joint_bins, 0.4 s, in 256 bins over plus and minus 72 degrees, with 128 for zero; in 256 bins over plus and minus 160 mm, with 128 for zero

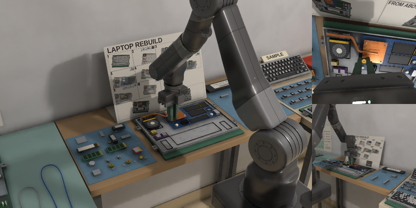R joints -15 43 93 0 43 3, 535 58 39, 1 0 -100, 22 -98 0, 13. Torso joints 433. Base. Camera -507 653 835, 76 -38 -52, -45 -89 -1

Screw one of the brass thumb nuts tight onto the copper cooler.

128 128 128 128 128 211 0 128 128 128 128
